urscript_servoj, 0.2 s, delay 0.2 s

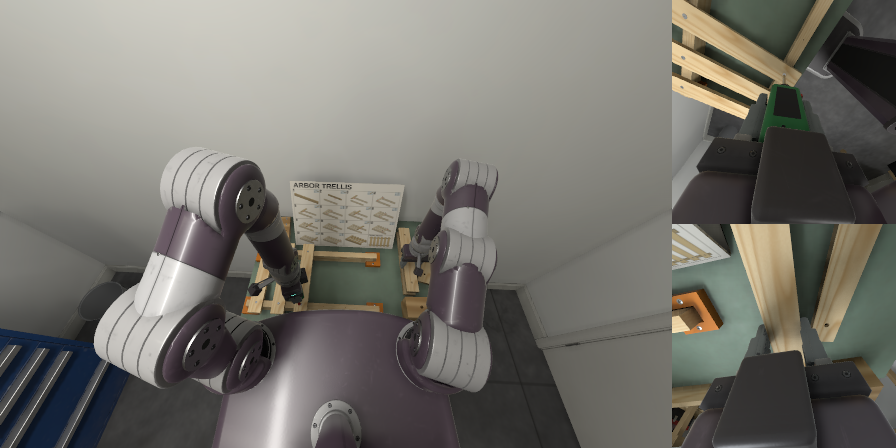R joints 17 72 -7 114 -15 1 0, 397 -291 53, 0 0 -100, -4 -100 0, 44. L joints -20 1 49 128 -1 2 -53, 243 122 204, 0 0 -100, -96 -29 0, 46. Torso joints 860. Base. Camera 15 -2 904, 56 0 -83, 0 -100 0
servoj([0.2902, 1.2536, -0.1143, 1.9842, -0.2562, 0.0133, 0.0035]) # right
rq_move(135) # right
servoj([-0.3480, 0.0196, 0.8548, 2.2269, -0.0149, 0.0407, -0.9170]) # left
rq_move(130) # left
set_torso([0.860])
set_base([0.000, 0.000, 0.0000])

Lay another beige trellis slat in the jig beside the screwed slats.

servoj([0.3039, 1.2229, -0.1277, 2.0197, -0.2328, 0.0206, -0.0334]) # right
rq_move(162) # right
servoj([-0.3326, 0.0000, 0.8187, 2.2707, 0.0118, 0.0365, -0.9580]) # left
rq_move(156) # left
set_torso([0.861])
set_base([0.000, 0.000, -0.0001])
